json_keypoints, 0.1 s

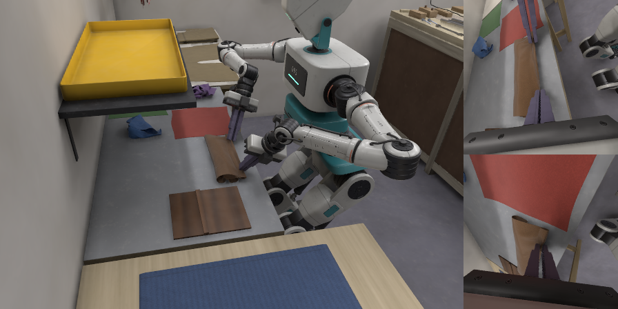R 381 14 26, 36 50 -79, -92 2 -40, 7. L 383 205 26, 34 -51 -79, -91 2 -41, 2. Base. Camera 657 1172 756, -19 -80 -56, -97 22 1
{"right": {"points": [338.1, -45.0, 121.1, 393.9, 14.2, 31.8, 368.7, 14.8, 20.8]}, "left": {"points": [342.3, 266.4, 120.8, 373.1, 205.6, 21.5, 393.3, 205.1, 30.5]}, "base": [0.0, 0.0, 0.000]}

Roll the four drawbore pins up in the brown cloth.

{"right": {"points": [337.2, -44.0, 121.7, 391.1, 13.9, 30.5, 367.4, 14.3, 20.4]}, "left": {"points": [341.4, 265.2, 120.8, 371.0, 205.6, 20.2, 393.5, 205.2, 30.0]}}
